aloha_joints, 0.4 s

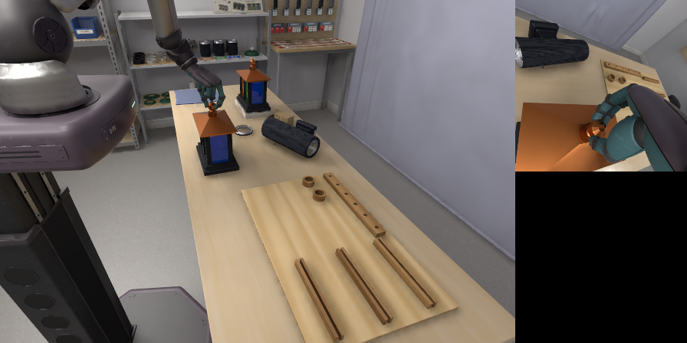R joints -62 56 20 91 114 -62 -39, 286 449 222, 0 0 -100, 94 -33 0, 19, tips 14 29 124, 24 63 125, 7 64 125, -10 43 56, -22 42 51. Torso joints 843. Base. Camera 367 -487 578, 7 82 -56, 100 -8 1
[-1.082, 0.970, 0.353, 1.596, 1.994, -1.081, -0.677, 0.20, 0.014, 0.029, 0.124, 0.024, 0.063, 0.125, 0.007, 0.064, 0.125, -0.010, 0.043, 0.056, -0.022, 0.042, 0.051, 0.843, 0.000, 0.000, 0.000]

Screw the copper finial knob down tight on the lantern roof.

[-1.080, 0.962, 0.353, 1.614, 1.970, -1.062, -0.691, 0.31, 0.013, 0.023, 0.124, 0.023, 0.070, 0.125, 0.007, 0.071, 0.125, -0.010, 0.042, 0.057, -0.022, 0.042, 0.051, 0.843, 0.000, 0.000, 0.000]
